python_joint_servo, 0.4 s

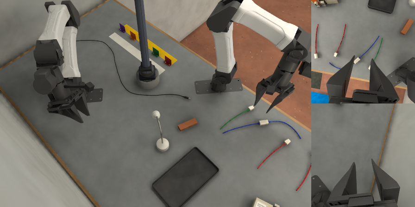R joints -2 -54 142 60 77 105, 243 -226 138, 52 21 -83, 85 -27 46, 45. L joints -57 -14 121 75 66 73, 254 401 136, 33 -25 -91, -74 -67 -9, 45. Camera 726 56 967, -53 -3 -85, 5 100 -6
right.servo_j([-0.031, -0.936, 2.477, 1.049, 1.344, 1.827])
right.gripper.move(0.045)
left.servo_j([-1.000, -0.237, 2.107, 1.304, 1.144, 1.278])
left.gripper.move(0.045)

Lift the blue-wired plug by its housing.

right.servo_j([0.147, -0.909, 2.477, 0.930, 1.319, 1.757])
left.servo_j([-1.044, 0.070, 1.979, 1.308, 1.121, 0.958])
